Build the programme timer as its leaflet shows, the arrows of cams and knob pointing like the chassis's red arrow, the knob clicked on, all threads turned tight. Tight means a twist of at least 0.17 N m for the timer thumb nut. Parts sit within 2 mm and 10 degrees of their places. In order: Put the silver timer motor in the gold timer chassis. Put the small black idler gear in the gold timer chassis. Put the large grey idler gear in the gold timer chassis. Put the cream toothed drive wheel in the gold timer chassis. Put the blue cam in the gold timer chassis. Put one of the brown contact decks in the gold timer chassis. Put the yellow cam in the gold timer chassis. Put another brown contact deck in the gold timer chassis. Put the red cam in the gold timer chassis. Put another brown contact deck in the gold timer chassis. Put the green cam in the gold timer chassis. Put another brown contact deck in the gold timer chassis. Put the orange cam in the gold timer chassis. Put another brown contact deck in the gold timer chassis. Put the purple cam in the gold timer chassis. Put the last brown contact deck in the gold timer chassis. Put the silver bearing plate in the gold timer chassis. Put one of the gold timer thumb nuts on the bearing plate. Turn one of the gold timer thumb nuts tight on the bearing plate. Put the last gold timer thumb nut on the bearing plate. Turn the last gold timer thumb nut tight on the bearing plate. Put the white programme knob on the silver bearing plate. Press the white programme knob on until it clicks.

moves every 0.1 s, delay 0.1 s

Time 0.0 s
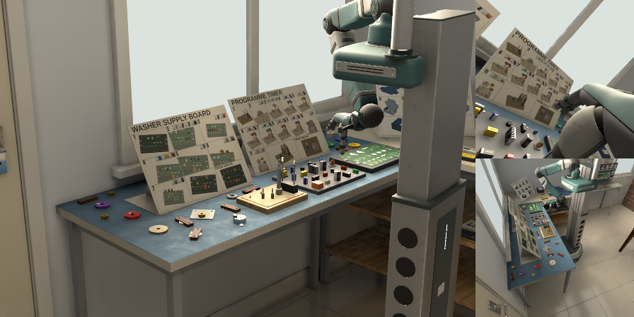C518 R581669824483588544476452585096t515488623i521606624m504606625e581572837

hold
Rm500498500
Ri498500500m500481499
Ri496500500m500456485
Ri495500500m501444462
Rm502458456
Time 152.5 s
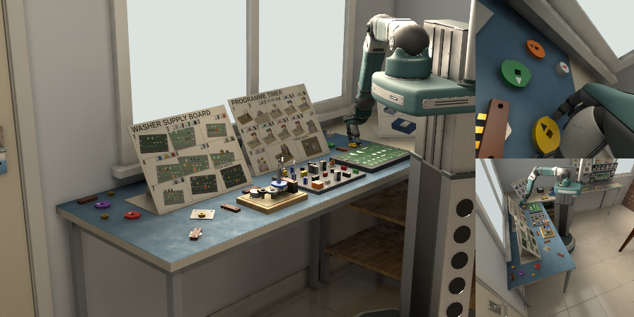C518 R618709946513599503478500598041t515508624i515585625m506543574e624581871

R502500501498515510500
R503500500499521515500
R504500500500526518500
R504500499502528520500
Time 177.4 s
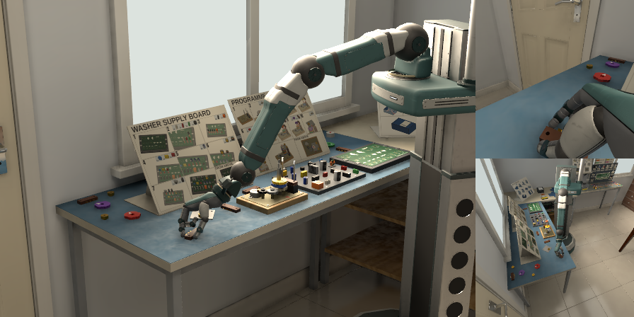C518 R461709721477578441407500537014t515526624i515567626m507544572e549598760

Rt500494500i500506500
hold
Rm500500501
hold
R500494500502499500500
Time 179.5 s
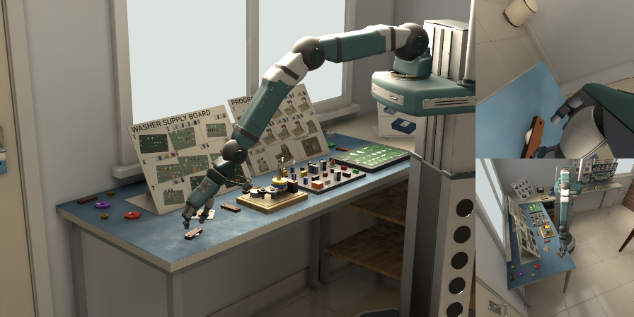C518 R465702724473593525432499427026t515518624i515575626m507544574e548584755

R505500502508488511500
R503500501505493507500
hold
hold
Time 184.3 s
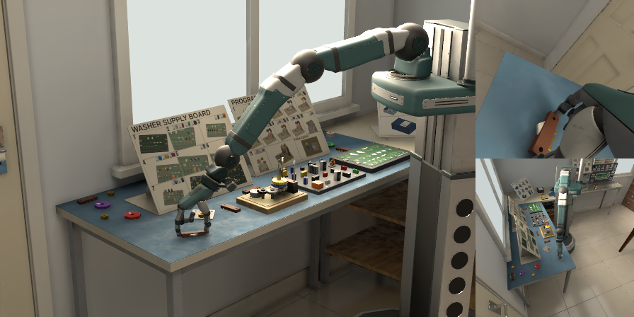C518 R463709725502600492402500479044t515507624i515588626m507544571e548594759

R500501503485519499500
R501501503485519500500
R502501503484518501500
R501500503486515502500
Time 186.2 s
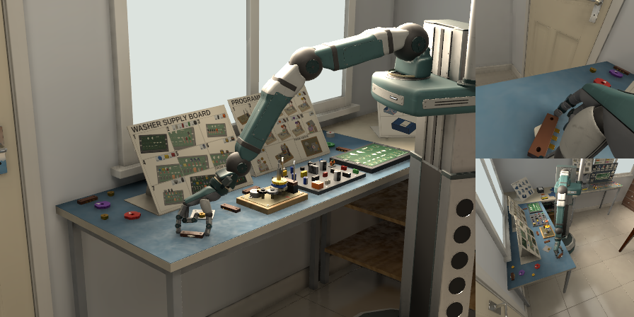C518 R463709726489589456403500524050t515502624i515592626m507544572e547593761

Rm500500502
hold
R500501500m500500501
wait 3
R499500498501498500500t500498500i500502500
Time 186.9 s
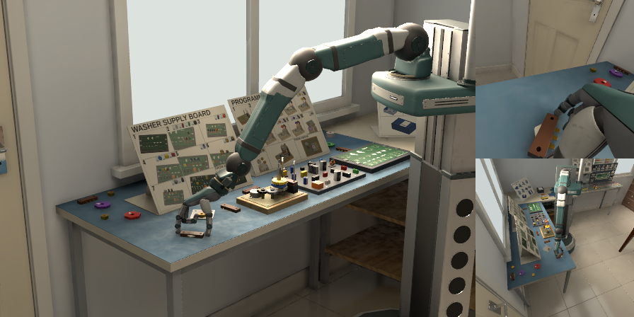C518 R463710726489589456403500524051t515502624i515592626m507544574e547593761

R498499497502497500500
Rt500498500i500502500
R499500499
hold
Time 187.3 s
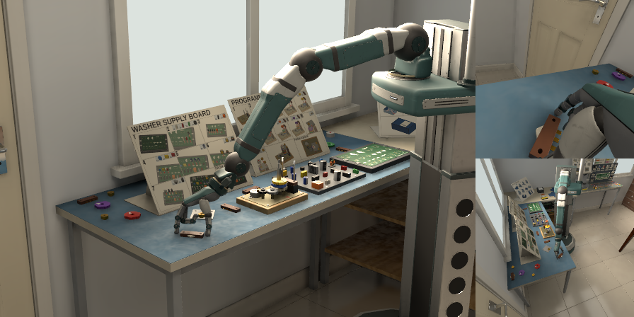C518 R462709725490590457402500522054t515500624i515594626m507544574e547593761

hold
Rt500505500i500496500
hold
Rt500505500i500496500
Rt500505500i500496500
Rt500505500i500496500
Rt500505500i500496500
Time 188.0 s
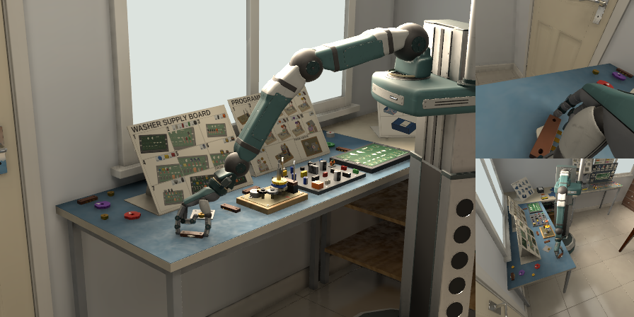C518 R462709725490590457402500522046t515505624i515588626m507544574e547594761

Rt500505500i500496500
R500500500t500502500i500498500
Rt500506500i500494500m500500498
Rt500509500i500491500m500500497
R500498500m500500497
R500491500t501511500i501491500m500500497
R500481501m500500497
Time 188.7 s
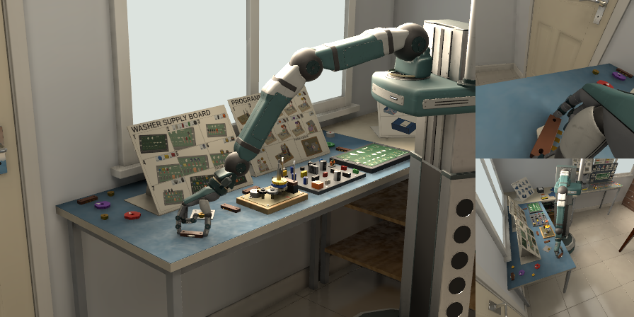C518 R463709725490590457402500522043t515507624i515586625m507544571e547593761

R501472503m500500497
R502465506500500500500t500510500i500490500m500500497
R505456512500501500500
R509447519500503500500m500500497
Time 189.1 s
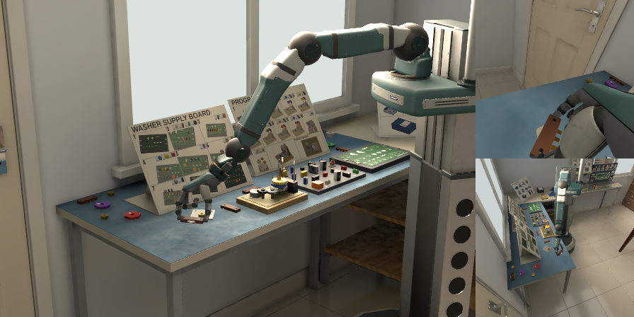C518 R463696727490590457403499522042t515508625i515586625m507544567e546581761

R512442525500503500500
R515445529500504499500m500500497
R520457538500506499500
R526472547500507499500
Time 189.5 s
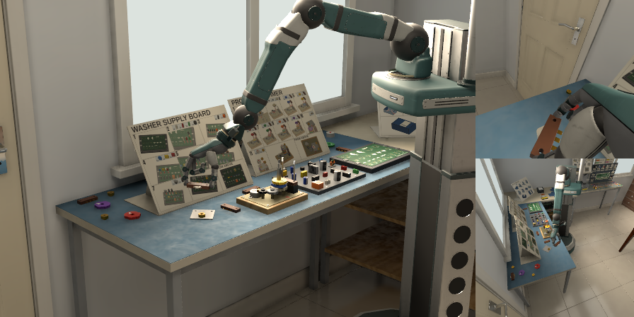C518 R469673738487590458404499528042t515508625i515586626m507544564e549556766

R532486553500508500500m500501499
R536495554500509500500
R539500553500509499500
R541501552501509499500
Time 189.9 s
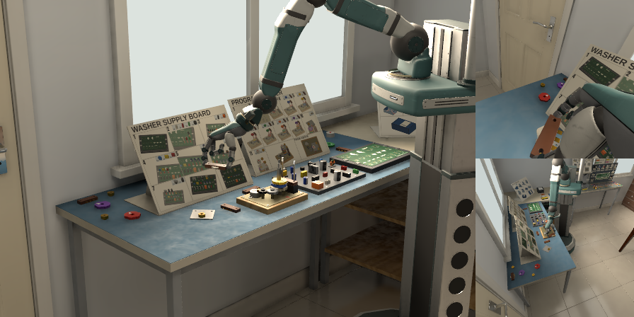C518 R483667760482590459408499540043t515508625i515586626m507545563e553542776

R544501551501509499500
R546501548500510500500
R549502545500510500500
R551501543500510499500
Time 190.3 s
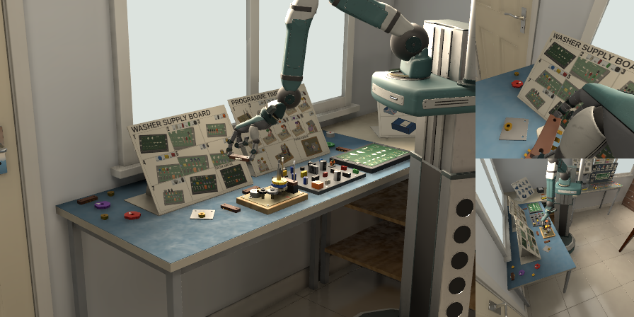C518 R501668780476590463415499552043t515508625i515586626m507545563e555536786

R554501540500511499500
R555502536500511500500
R554504531500510500500
R551506526501510499500
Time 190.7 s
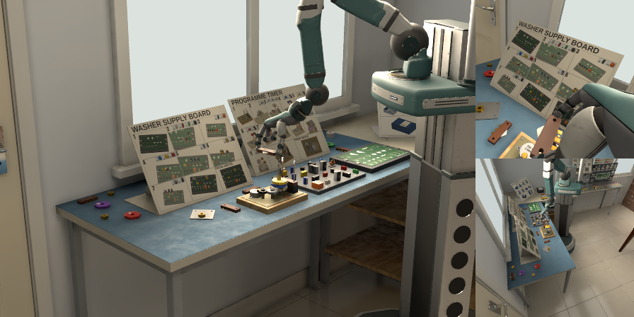C518 R524668796471590467424499565043t515508625i515586626m507545563e557534797

R540507519500508499500
R527507513500506500500
R514504507
hold
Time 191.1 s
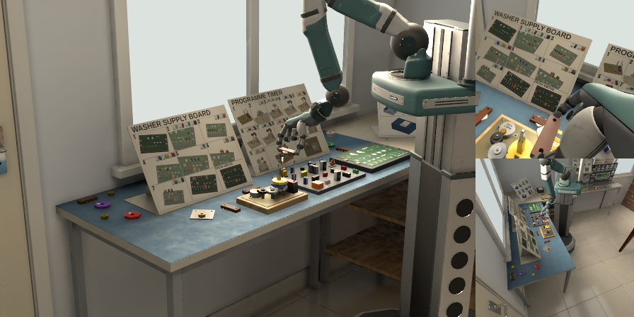C518 R539670803468590470431500572043t515508625i515586626m507545563e556539806

R501501500
hold
R500501500
R499505501
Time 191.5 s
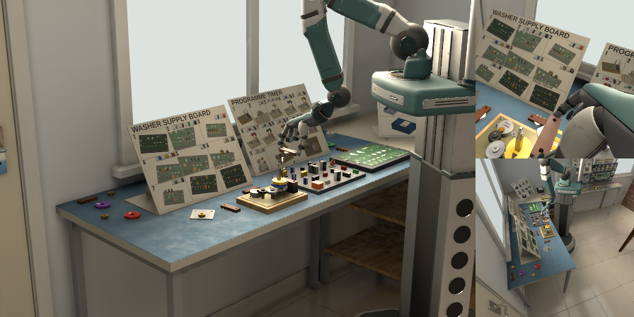C518 R539671803468590470431499572043t515508625i515586626m507545563e556540807

R499510500
R499511500
R500508500501499500500
R500504500
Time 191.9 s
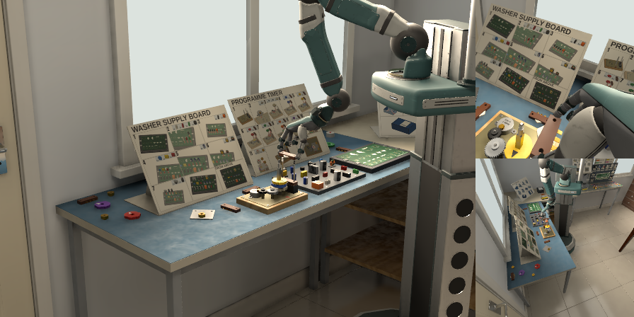C518 R539675804468590470431499572043t515508625i515586626m507545563e554544808

R500502500500500500500
hold
hold
R500501501
R500502501500501501500
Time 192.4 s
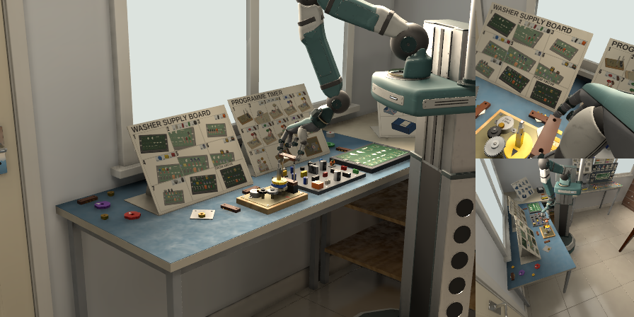C518 R539675804468590470431499572043t515508625i515586626m507545563e553545808

R500503500
R500504500
R500503500500500500500
R500501500
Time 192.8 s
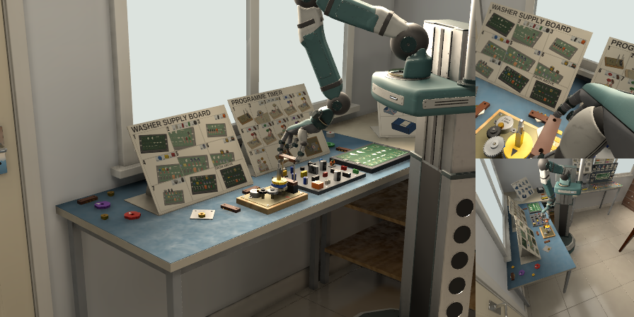C518 R539677804467590470431499572043t515507625i515586626m507545563e553547808

hold
hold
R500503500
R500508500
R499514499
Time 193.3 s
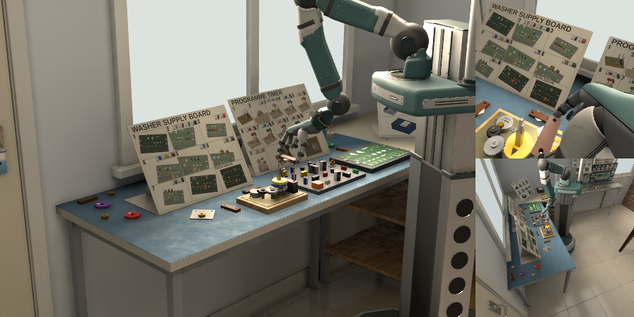C518 R539677804467590470431499572043t515507625i515586626m507545563e552548808

R499519499
R500522500
R500522500
R500522500
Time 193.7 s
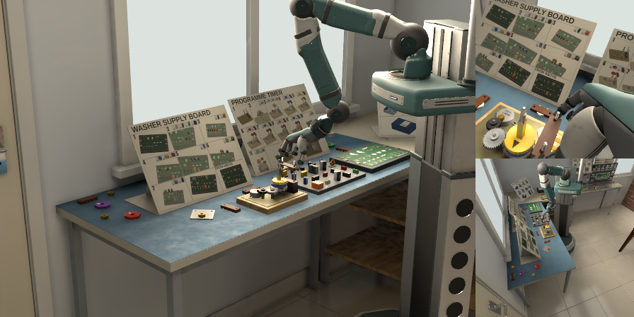C518 R539685803467590470431499572043t514508624i515586626m507545563e549556809

R500520500
R500515501
R500509501
R500505500
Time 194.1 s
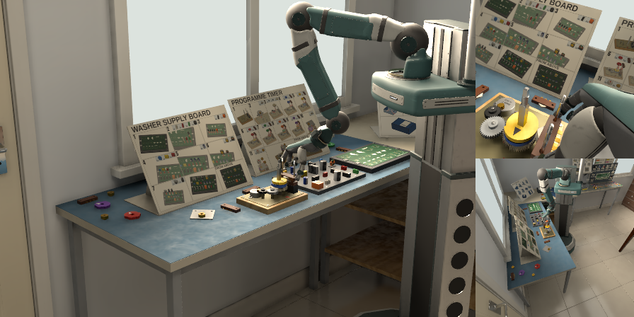C518 R539693803467590470431499572043t514508624i515586626m507545563e547565810

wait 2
Rt501507500i501493500
Rt500502500i500498500
Rt500499500i500501500
Rt500497500i500503500
Rt500495500i500505500
Rt500494500i500506500m500499505
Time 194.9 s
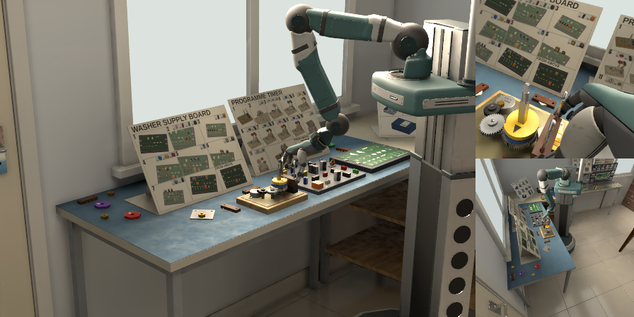C518 R539694803467590470431499572046t514506624i515588625m507545563e547567810

Ri500504500m500498507
Rt501498500m500498508
R500498500m500500506
R500490500m500501504
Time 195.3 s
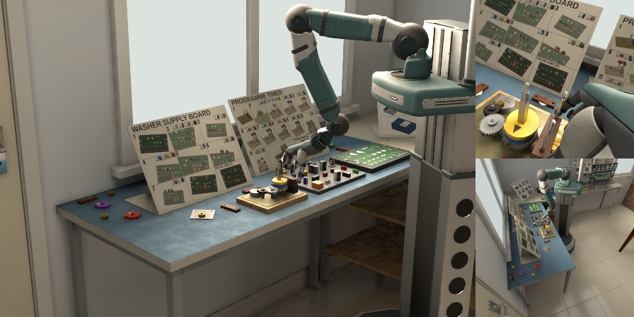C518 R539694803467590470431499572052t515501625i515593626m507543569e547567810

R500481500
R500476500m500500502
R500475500
R500475500
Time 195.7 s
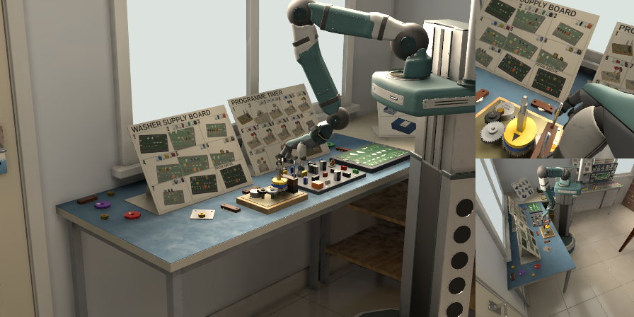C518 R539687804467590470431499572053t515501625i515593626m507544574e549559809

R500474500
R500473503501500499500
R501473510502500498500
R504476528505502494500
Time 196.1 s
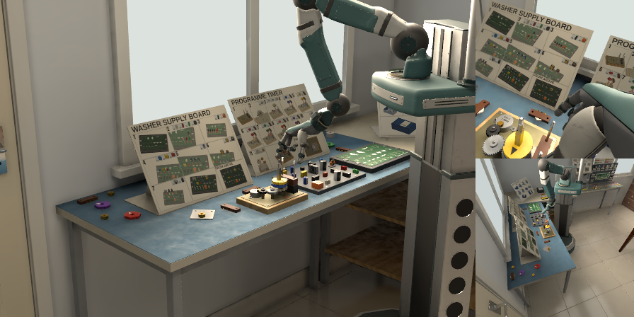C518 R539676804468590471431499572053t515501625i515593626m507543574e553546809

R506482545508502491500
R507488555509501489500
R508494556509500489500
R507497546508499491500
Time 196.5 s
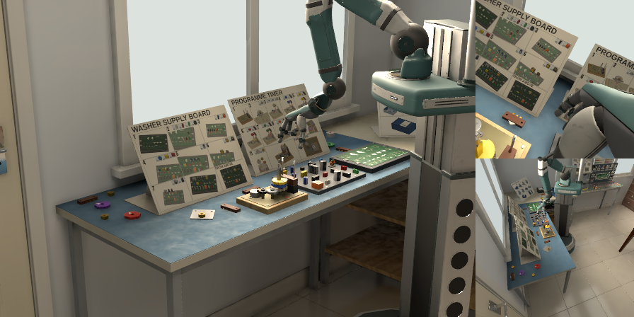C518 R541669821478596480432499574053t515501625i515593626m507543574e565532817

R505498533505499494500
R503498518503500497500
hold
hold
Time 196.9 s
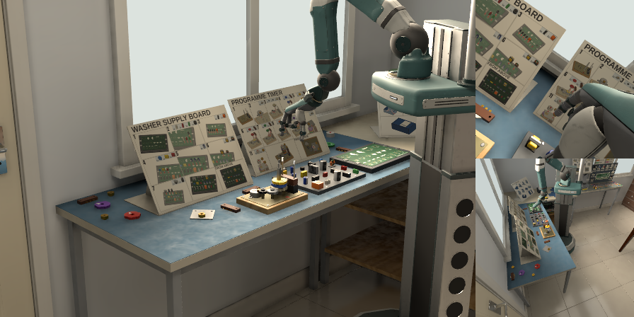C518 R544668835487598488432500573053t515501625i515593626m507543574e572528823

hold
hold
hold
B500500503
B500500513
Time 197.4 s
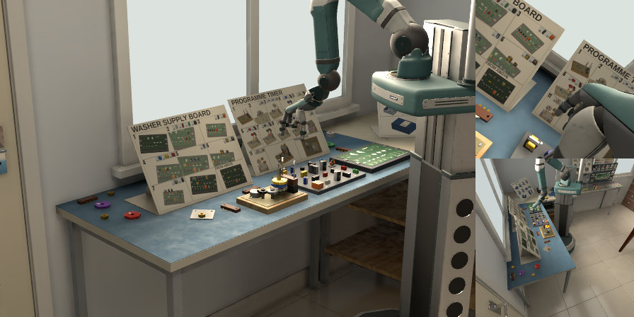C518 R544668836487598488432500573053t515501625i515593626m507543574e572528824

B500500528
B500500543
R500500499 B500500556
R500500499500499500500 B500500565
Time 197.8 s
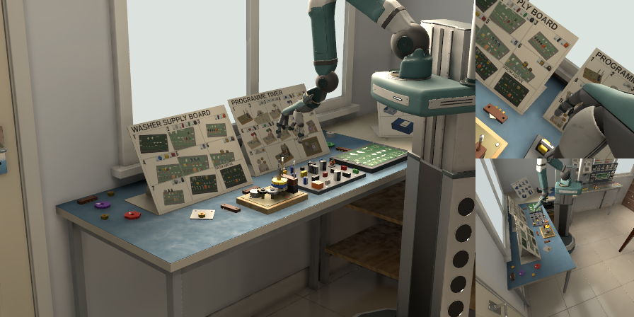C518 R540668826488598487425500567053t515501625i515593626m507543574e570528818

B500500571
B500500574
R500500500500500500500 B500500574
B500500570
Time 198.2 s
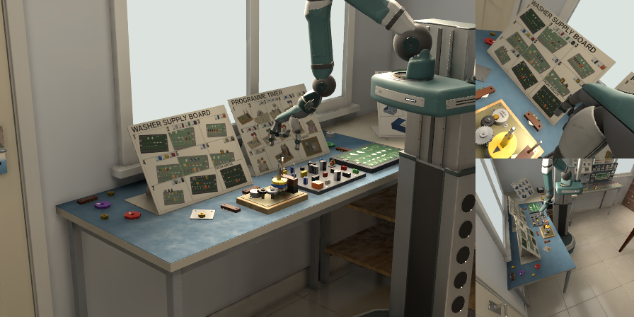C518 R535668803491599485413500549053t515501625i515593626m507543574e566528803

B500500562
B500500553
B500500541
B500500527
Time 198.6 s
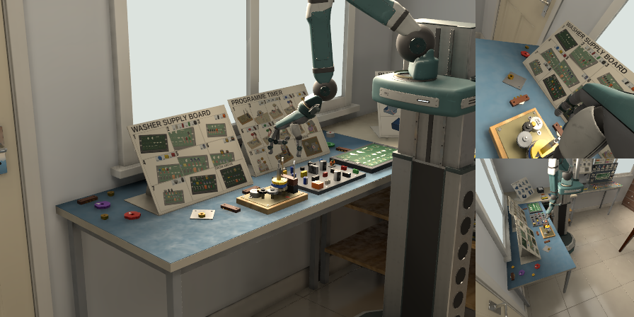C518 R534668784494599484405500533053t515501625i515593626m507543574e564528788

R500500501 B500500512
B504500502
B512500499
B523500499
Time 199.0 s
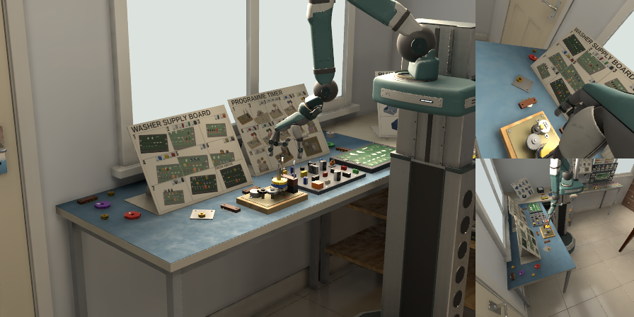C518 R534668781495599484404500529053t515501625i515593626m507543574e564528784

B532500499
B541500499
B548500500
B556500500
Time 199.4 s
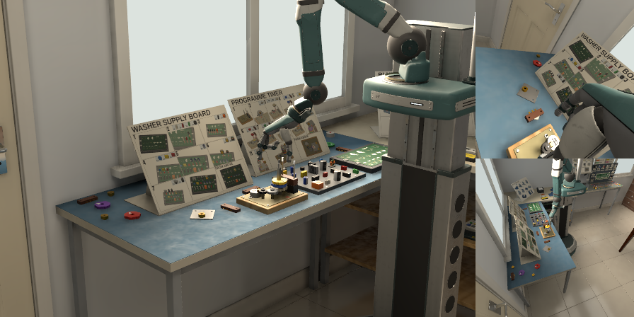C518 R523668770495599484404500530053t515501625i515593626m507543574e555528776

B561500500
B566500500
B568500500
B570500500
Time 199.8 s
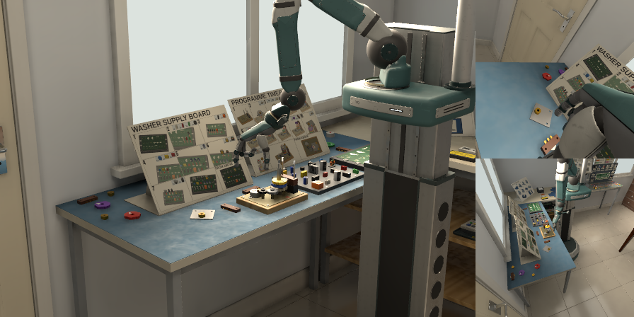C518 R504668752495599484404500530053t515501625i515593626m507543574e537528758

B571500500
B569500500
B566500499
B563500499
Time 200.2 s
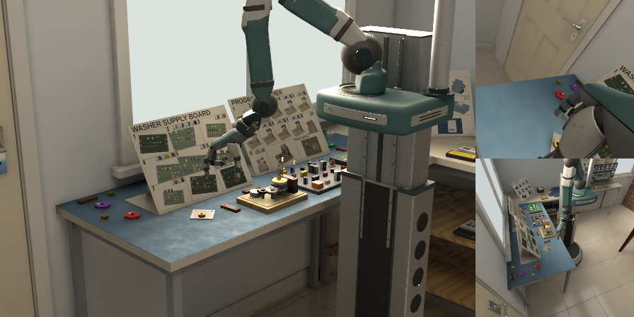C518 R482668731495599484404500530053t515501625i515593626m507543574e515528737

B558500500
B550500500
B543500500
B535500500
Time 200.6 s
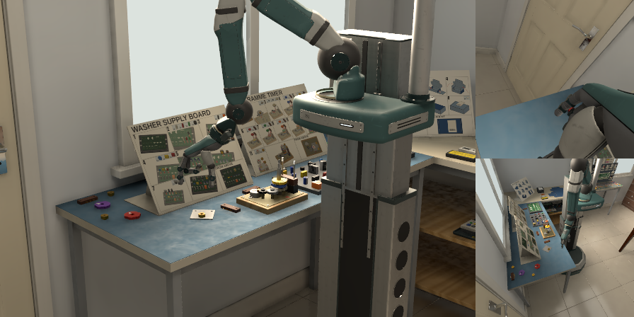C518 R464668713495599484405500530053t515501625i515593626m507543574e494528717

B526500500
B516500500
B507500500
hold
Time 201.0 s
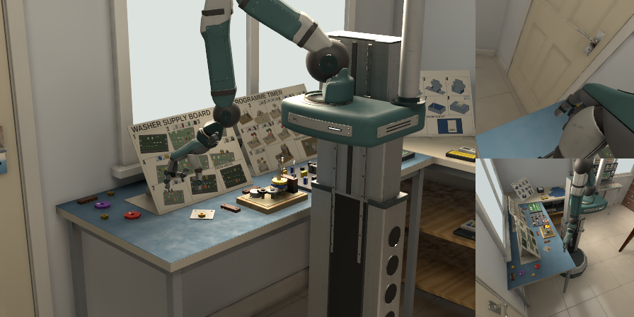C518 R458668708495599484405500530053t515501625i515593626m507543574e489528712

hold
hold
hold
R493504508503498499500t500504500i501496500
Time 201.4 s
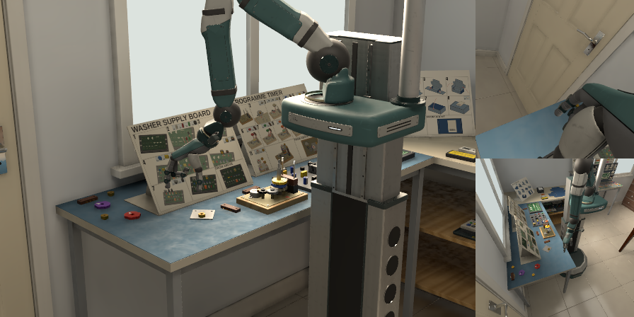C518 R458668708495599484405500530053t515501625i515593626m507543574e489528712

R485508517507495498500
R475513526511491497500t500504500i500496500
R467516534514487497500t500501500i500499500
R463518539517485498500t500505500i500495500m500500499
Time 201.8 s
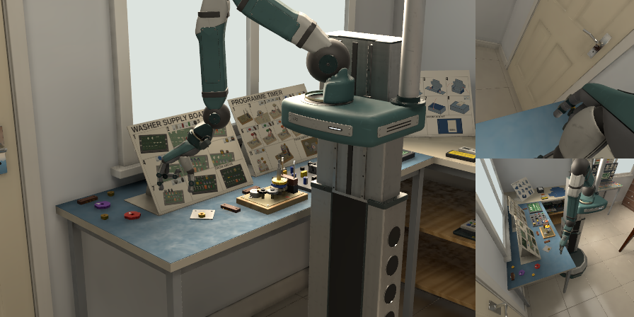C518 R451672717499600495402500520047t515504625i515589626m507543574e487531715

R463519542518484499500t500502500i500498500m499500500
R463520543518484499500t500503500i500497500m500500499
R463521542518484500500t499500500i500501500m500500501
R464521542518485502500
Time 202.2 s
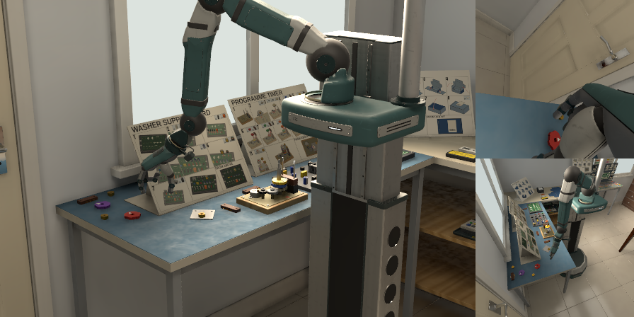C518 R435680735500598521400500497043t515507625i515586626m506543574e483540723

R464521542518486503500i500501500
R466520540517488503500
R470518535515490504500
R477513527512493504500t501500500m500500499
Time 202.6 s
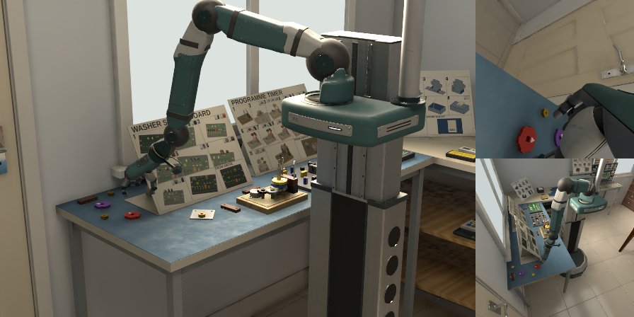C518 R419689753491590544403501478043t515507625i515587626m506543575e478554731

R485509518508496503500
R493505509504498502500
R498501503
hold
